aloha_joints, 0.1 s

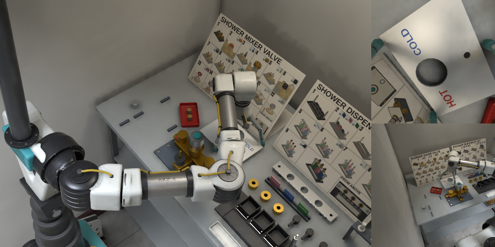R joints 90 40 -85 92 84 -91 -66, 674 -218 17, 4 0 -100, -45 89 -2, 175, tips 0 -103 196, 89 52 195, -90 52 195. Torso joints 286. Camera -202 -833 1417, 43 44 -79, 75 -66 4
[1.575, 0.706, -1.489, 1.600, 1.471, -1.581, -1.150, 1.00, 0.000, -0.103, 0.196, 0.089, 0.052, 0.195, -0.090, 0.052, 0.195, 0.286]

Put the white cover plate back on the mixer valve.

[1.575, 0.706, -1.489, 1.600, 1.471, -1.581, -1.150, 0.98, 0.000, -0.090, 0.200, 0.079, 0.046, 0.199, -0.079, 0.046, 0.199, 0.286]
